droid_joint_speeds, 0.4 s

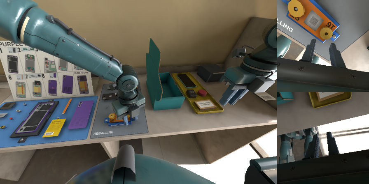R joints 114 82 -91 127 107 -106 48, 316 -336 955, -1 -1 -100, 0 -100 1, 20. L joints 129 3 -129 111 125 -48 107, 351 0 837, -1 -1 -100, 45 -89 0, 34. Torso joints 277. Base. Head -6 42. Camera 112 -8 1211, 74 -7 -67, -10 -99 0

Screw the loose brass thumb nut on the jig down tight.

[0.00, 0.00, 0.00, 0.00, 0.00, 0.00, 0.00, 0.82, -0.05, 0.08, -0.05, -0.10, 0.01, -0.06, -0.16, 0.69, -0.001, 0.000, 0.000, 0.000, 0.00, 0.00]
